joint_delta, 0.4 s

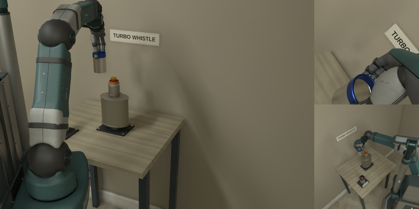R joints -76 19 71 53 0, 188 600 1118, 0 1 -100, 24 97 1, 53, tips 15 8 125, 21 75 126, 4 76 125. Torso joints 491. Base. Camera 245 -767 1458, 14 91 -40, 99 -15 2

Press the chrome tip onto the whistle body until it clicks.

R559459493549499486t500517499i499489498m500493499 B500500500
